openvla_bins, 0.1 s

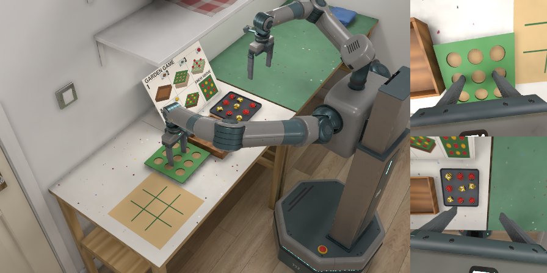R 262 -319 2038, 2 72 69, 69 -51 51, 128. L -123 91 1880, 2 72 69, -56 58 -59, 83. Base. Camera 1390, -2 -72 -69

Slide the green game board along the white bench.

128 128 128 128 128 128 255 128 128 128 128 128 128 139 128 128 128
